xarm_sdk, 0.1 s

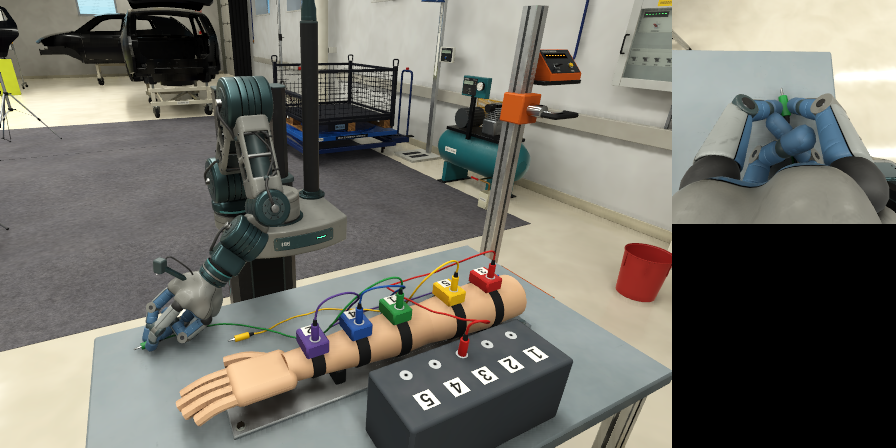R 434 -369 7, 1 -71 -70, -71 49 -51, 0, tips 0 -16 158, 19 0 159, 0 -15 129, 24 0 98. Base. Camera 1150 -339 552, -81 40 -42, 44 90 1
arm.set_servo_cartesian([433.7, -368.6, 7.2, -144.2, -30.0, -144.5])
arm.set_gripper_position(0)
arm.move_thumb(0.0, -15.6, 157.7)
arm.move_index(19.2, 0.0, 159.4)
arm.move_middle(0.0, -15.0, 128.6)
arm.move_ring(23.6, 0.0, 97.5)
base.move(0.0, 0.0, 0.0)

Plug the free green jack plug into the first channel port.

arm.set_servo_cartesian([433.7, -368.6, 5.0, -144.7, -30.0, -144.3])
arm.move_thumb(0.0, -16.6, 157.7)
arm.move_index(14.2, 0.0, 157.4)
arm.move_middle(0.0, -17.9, 126.6)
arm.move_ring(23.5, 0.0, 99.4)
